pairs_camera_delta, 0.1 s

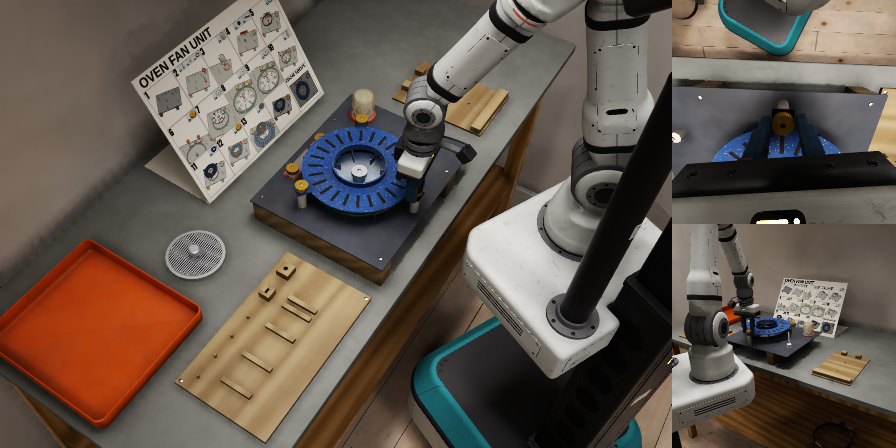R 153 -67 1373, 0 61 79, -44 71 -55, 31. Base. Camera 1170, 0 -61 -79

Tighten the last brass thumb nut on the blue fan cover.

position x=+1 y=-1 z=-1 rotation rx=+0.0 ry=+4.3 rz=+5.5 grip=-31 | base forward=+0 left=+0 turn_left=+0.0
